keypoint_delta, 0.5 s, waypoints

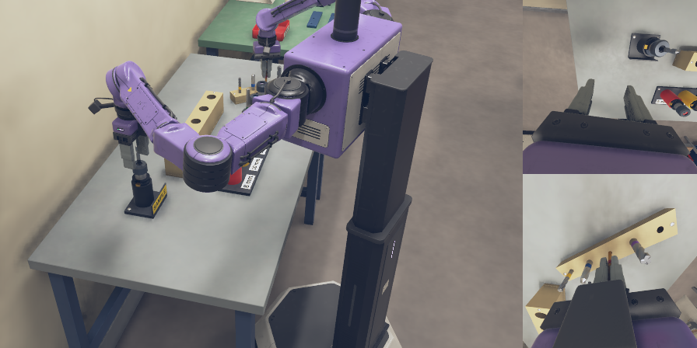R 33 1038 2031, 0 100 0, 99 0 17, 7. L -298 853 1213, 0 100 0, 36 0 93, 55. Base. Camera 1125, 1 60 80, 100 -1 0

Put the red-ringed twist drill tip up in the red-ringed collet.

R489408441509501498493501501 L500500499 B500500500
